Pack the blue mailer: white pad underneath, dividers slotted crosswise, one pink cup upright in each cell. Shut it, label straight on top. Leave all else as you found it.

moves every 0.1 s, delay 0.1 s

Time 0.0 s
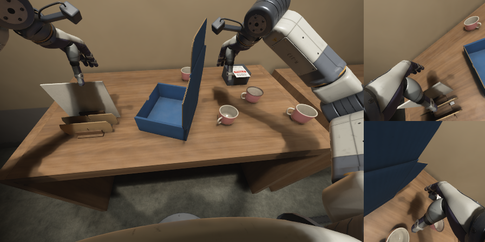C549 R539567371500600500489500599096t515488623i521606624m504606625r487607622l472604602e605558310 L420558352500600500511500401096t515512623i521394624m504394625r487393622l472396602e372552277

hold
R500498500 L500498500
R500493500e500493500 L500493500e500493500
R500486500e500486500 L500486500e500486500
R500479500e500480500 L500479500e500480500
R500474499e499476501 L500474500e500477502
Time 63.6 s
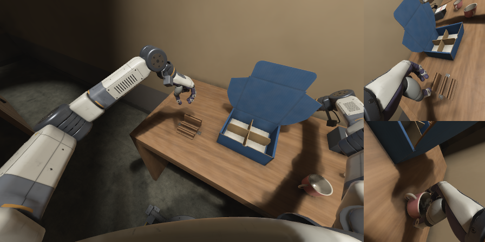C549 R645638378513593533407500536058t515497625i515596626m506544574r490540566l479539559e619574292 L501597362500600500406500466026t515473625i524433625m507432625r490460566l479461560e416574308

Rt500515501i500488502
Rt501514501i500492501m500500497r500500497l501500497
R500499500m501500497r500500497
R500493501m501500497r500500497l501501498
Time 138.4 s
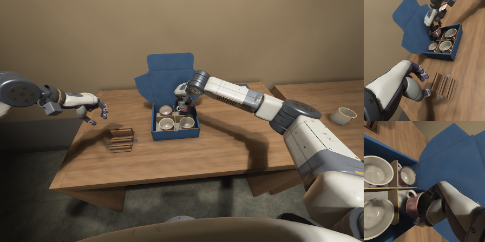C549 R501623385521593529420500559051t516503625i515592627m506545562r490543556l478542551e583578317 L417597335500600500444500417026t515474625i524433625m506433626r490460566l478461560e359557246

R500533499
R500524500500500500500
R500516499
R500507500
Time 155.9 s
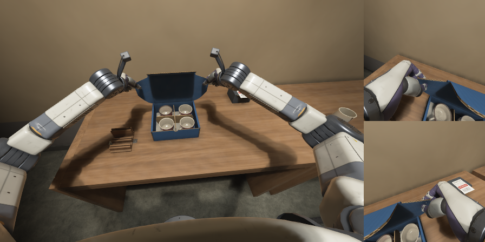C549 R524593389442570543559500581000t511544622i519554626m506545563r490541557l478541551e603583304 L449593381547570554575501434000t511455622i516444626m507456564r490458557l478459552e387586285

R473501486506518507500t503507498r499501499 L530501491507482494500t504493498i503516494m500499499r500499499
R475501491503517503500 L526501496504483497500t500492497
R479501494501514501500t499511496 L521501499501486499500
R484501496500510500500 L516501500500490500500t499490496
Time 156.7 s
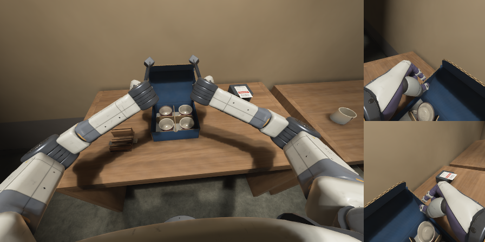C549 R514592384456562565583500556000t516540624i518556627m506545563r490542556l478542551e587589311 L460592379529561573593501462000t516458623i516443626m507455563r490457556l478458551e403592294

Lt497489495
L504501500
R496502496500498501500 L503502497e497499499
R496504491501498501500 L503504492501502499500t496489496i503517494e494501496
R497508483502498502500t496511495 L503508484502503499500e492506491
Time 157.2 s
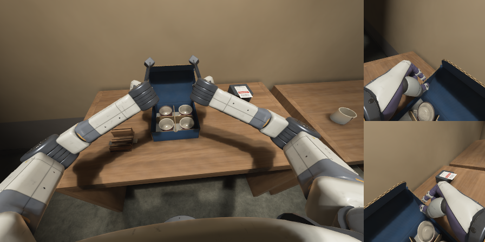C549 R514593383456561566583500556000t515540624i518556627m506545563r490543556l478542551e588590310 L460593377530561574593500462000t515458623i516443626m507455563r490457556l478458551e402592293

R498512477502498502500 L504512478503503498500e491511487
R498516474502498502500 L505517475503502498500e492513485
R498520474502498502500 L506520475503502498500
R498522475502498502500 L505522477502502499500
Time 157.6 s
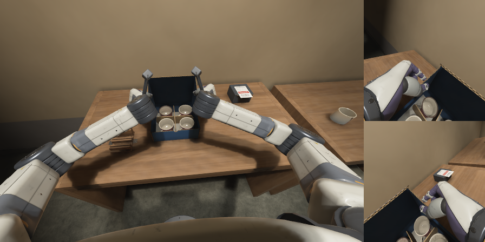C549 R515598374454557568583500556000t513539623i519556627m506545563r490543556l478542551e592595305 L461598368531556576592500462000t513458623i517442626m507455563r490457556l478458551e398597288

R498524477502498502500e509512486 L505524478502502499500t497489495
R498526480502498502500e509511486 L505526481502502498500
R497526483502498502500e507511487 L505527484502502498500
R497522487 L505523488
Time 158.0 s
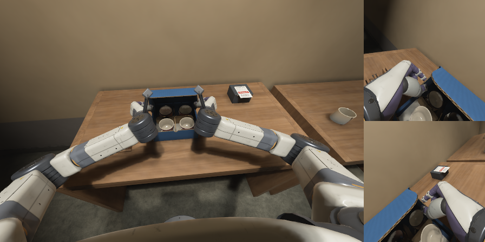C549 R516606366453552571583499556000t511539623i519556627m506545563r490543556l478542551e595599300 L461606360533552579592501461000t511459623i517442626m507455563r490457556l478458551e396603281

R497517492500498501500 L504517493500502499500
L504510497
R496506499
Rt501513496i500482493
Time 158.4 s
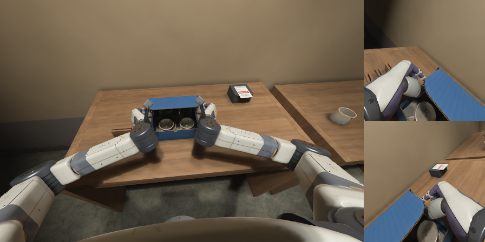C549 R516609364452550572583499556000t511538623i519556627m506545563r490543556l478542551e596601298 L462610358533551580592501462000t510459623i517442626m507455563r490457556l478458551e396605279

Lt502488496i502517494
hold
Rt503514495i503481493
Lt501489496i501514495
L503502501t500495498i500506498
Lt500501500i500499500
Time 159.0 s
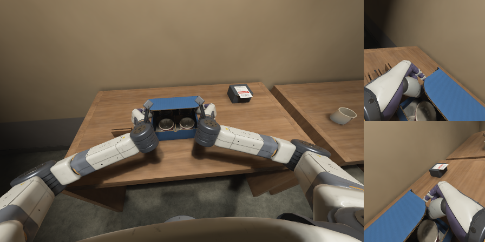C549 R516610364452551572583499556000t510539623i516556627m506545563r490543556l478542551e596601298 L462610358533551579592500461000t510460623i516442626m507455563r490457556l478458551e396605279

Lt500503500i501498500
L502502501499501500500t500505500i500496500
Lt502515501i500488499m500502503r500500503l501502502
Lt503524501i499477498m500501503r500501504l501503503
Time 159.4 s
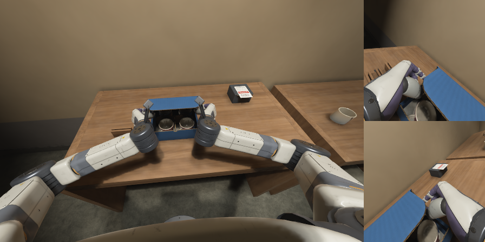C549 R515610364452551572583499556000t510539623i516556627m506545563r490543556l478542551e596601298 L462610358534551579592500461007t511467624i516435626m507455563r490457557l478459552e396605279

Lt503520501m500502508r500502507l500502505
Lt502511500i499492499m500501507
Li499501500m500500506r499500503l501501503
Lt501501500m500499504r500500502l501500502
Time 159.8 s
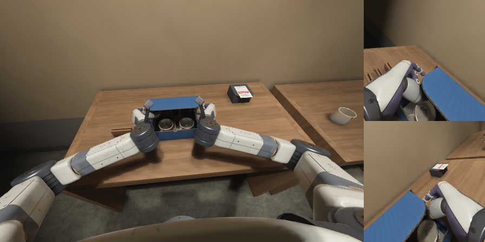C549 R515610364452551571583500556000t510539623i516556627m506545563r490543556l478542551e596601298 L462610358534552579592500460034t514486624i515418625m507457572r490459563l478461557e396605279

Lt501501500r500500502
Ll500500501
Li500501500r500501501l500500501
Rt501513495 L499500500l500500501
L499500499r500500501
L499499499
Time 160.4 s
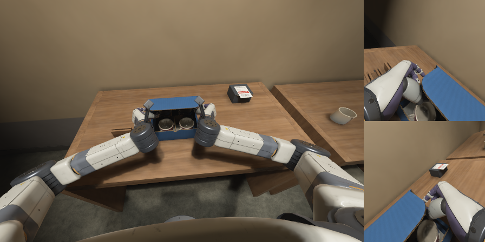C549 R515610364452551571583500556000t510539623i516556627m506545563r490543556l478542551e596601298 L462610358534552578592500460034t515487624i515420625m507456574r490460566l479461559e396604279

L498497495l500500501
L495494491e493495498
L493487482498502502500
L491478474496505504500
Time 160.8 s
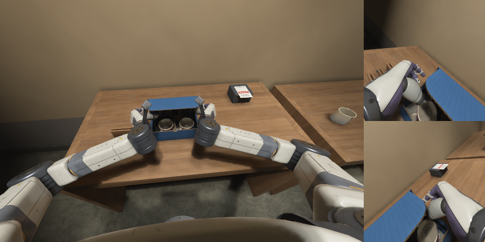C549 R515610364452551571583500556000t510539623i516556627m506545563r490543556l478542551e596601298 L461608354534553578591500460034t515487624i515420625m507456574r490460566l478461560e393603278

L494470468492511509500
L500464467487517514500e484471510
L505462470485521518500e488464518
L508462473486522520500e495462523
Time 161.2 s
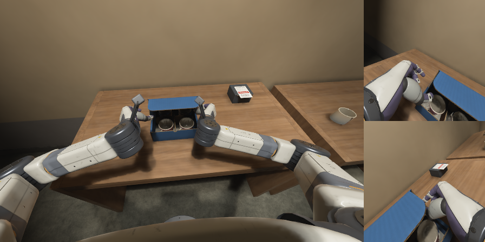C549 R515610364452551571583500556000t510539623i516556627m506545563r490543556l478542551e596601298 L461595340538570561580508441034t515487624i515420625m507456574r490460566l478461560e387593281

L514466481487523521500
L520471491488524521500e511460531
L529478506489524521500e516455534
L535485519490525520500e522458532
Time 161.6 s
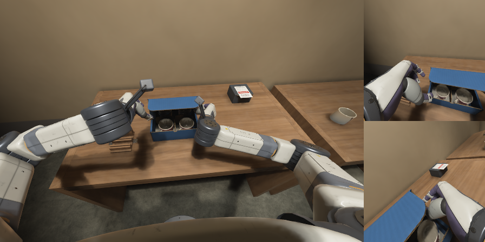C549 R515610364452551571583500556000t510538623i516556627m506545563r490543556l478542551e596601298 L468583335530588536553516417034t515487624i515420625m507456574r490460566l478461560e390576293

L542491531491525520500
L546496539493526519500
L548498542495525518500
L545499540497524517500
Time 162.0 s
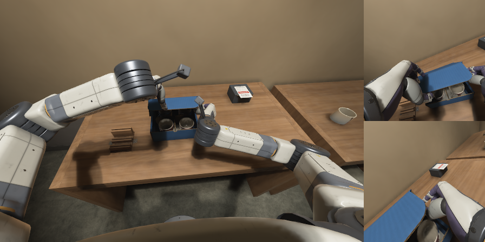C549 R515610364452551571583500556000t510538623i516556627m506545563r490543556l478542551e596601298 L486581348513598517516515402034t515487624i515420625m507456574r490460566l478461560e404565305

L535503531499519514500
L525508522500513510500
L513512512501507505500
L505514505501503501500e501503500
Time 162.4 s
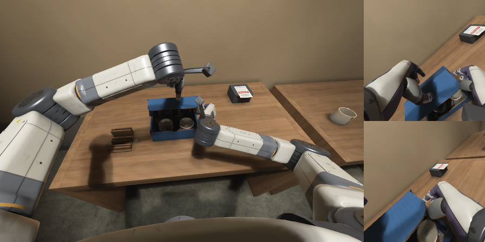C549 R515610364452551571583500556000t510538623i516556627m506545563r490543556l478542551e596601298 L496583358501599514493514401034t515487624i515420625m507456574r490460566l478461560e415562310

L500511501
L498505501
Rt502514495
hold
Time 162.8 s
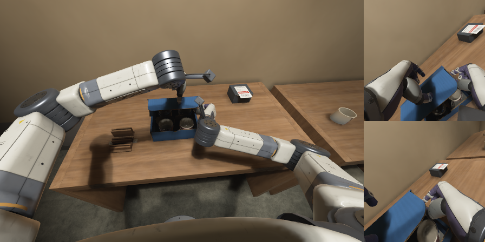C549 R515610364452551571583500556000t510538623i516556627m506545563r490543556l478542551e596601298 L496586358501599515492515401034t515487624i515420625m507456574r490460566l478461560e414562309

L500500500
Rt502509498i502489497 L500501500
Rt500501500i500498500 L500503499501500500500
R499502499t500498500i500501500 L499506497502500500500
Rt500496500i499504500 L498508497503499500500
Rt501492500i499510499m500500502r500499501l500499501 L499507498
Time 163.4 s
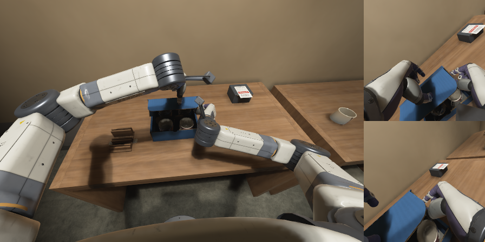C549 R515610363451551571582500557000t510536624i516557627m506545563r490543556l478542551e596601297 L496588357501599517493517402034t515486624i515420625m507456574r490460566l478461560e413564309

R499501500t503478500i499524497m500499506r500500503 L499504499
R501499498t504470500i500533495m500500505r500499504l501498505
R505495493t503465500i500534498m500501504r500499503l501499504
R511490489499498499500t502475500i500524500m500500505r500497504l501499506 Lt499501500
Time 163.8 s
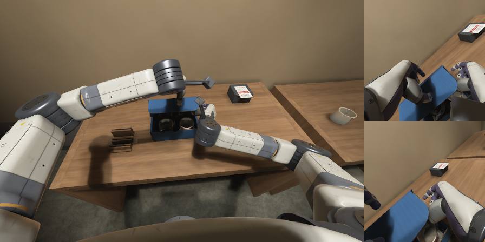C549 R515610362451551570582500557040t513510624i515586624m506544568r490542560l478540554e597601297 L496589357501598518493518402033t516486624i515420625m507456574r490460566l478461560e414564309

R519485488496492496500t501484498m500499505r500498504
R524483492493485492500i500505499m500499504r500498503l501499503
R525485501490478488500t501497499r500500502l500500502e545455487
R524488510488473485500r500500502l500500501
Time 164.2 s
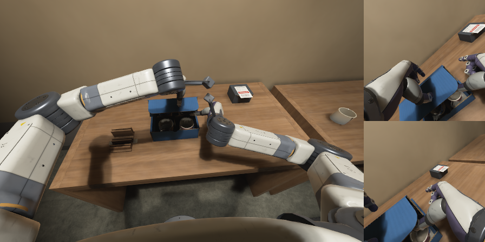C549 R523605358446560559573498568070t515489623i515604624m506544574r490539564l479539559e611590293 L496589357501598518493518402034t515486624i515420625m507456574r490460566l478461560e413564309

R521490515489471484500
R516493518490470484500
R510498522491469485500r500501501
R503502525492471488500
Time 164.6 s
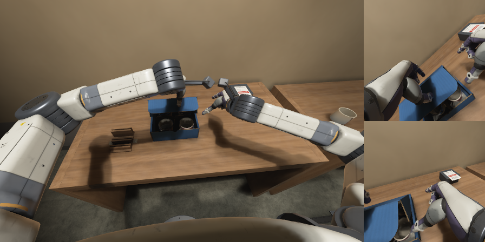C549 R530602363444579526539497592070t515488623i515603625m506544574r490540566l479539559e621574290 L496589357501598518493518402034t515486624i515420625m507456574r490460566l478461560e413564309

R498505523494476491500 Lt500501500
R495506519496481493500
R493507517497483494500 Lt500501500
R493508517497484494500
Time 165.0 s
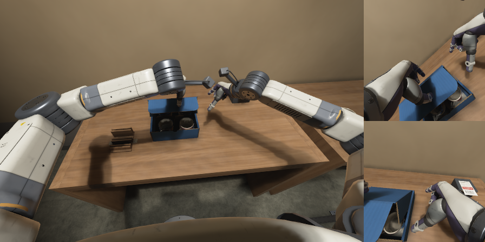C549 R530604371450587502508502600070t515488623i515603625m506544574r490540566l479539559e617572295 L496589357501598518493518402034t515487624i515420625m507456574r490460566l478461560e414564309

R492508518497484495500e484496519
R491508519497484495500
R491509519497483494500
R489511520497481493500
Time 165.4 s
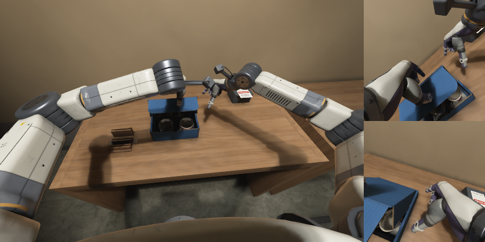C549 R527607378458590487485507599071t515488623i515603625m506544574r490540566l479539559e610571303 L496589357501598518493518402034t515487624i515420625m507456574r490460566l478461560e414564309

R486513527498475491500
R483515533498470489500
R481516534499469488500
R482518530500471489500 Lt500500501
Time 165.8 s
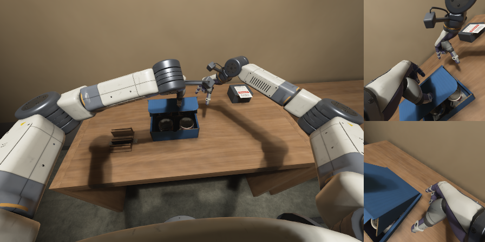C549 R521613389477593472452514587071t515488623i515603625m506544574r490540566l479539559e589571317 L496589357501598518493518402035t515487624i515420625m507456574r490460566l478461560e413564309

R487524522501476491500
R492528514501482493500
R497528505
R500522500501497498500
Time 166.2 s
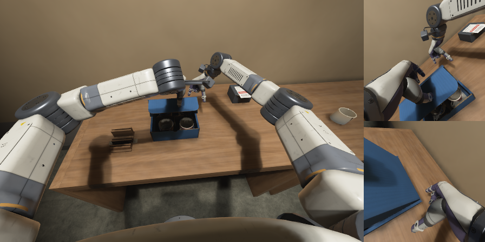C549 R517622396497595468430521568071t515488623i515603624m506544574r490540566l479539559e570571323 L496589357501598518493518402034t515487625i515420625m507456574r490460566l478461560e414564309

R503513499 Lt500499499
R502504500
R500501500
hold
